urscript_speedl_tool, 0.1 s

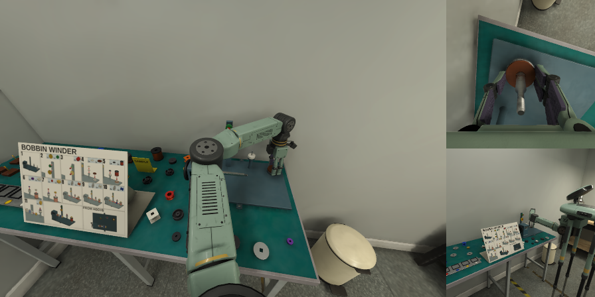R 252 512 551, 4 100 0, 13 0 -99, 53. Base. Camera 555, 0 58 81, 100 0 0

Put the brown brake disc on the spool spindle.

speedl(in_tool([-0.001, 0.001, 0.006, 0.00, 0.00, 0.00]), a=5)
rq_move(112)
set_base([0.000, 0.000, 0.00])
